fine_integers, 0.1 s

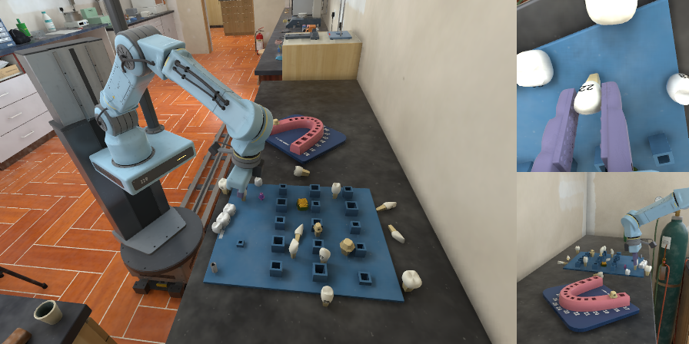R 653 3 49, -16 -6 -99, -37 93 1, 19. Camera 1017 -368 491, -51 61 -61, 79 61 -6
65343,274,4938,5592,-29196,377,1894

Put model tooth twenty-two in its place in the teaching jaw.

65354,373,5239,5600,-29198,386,0
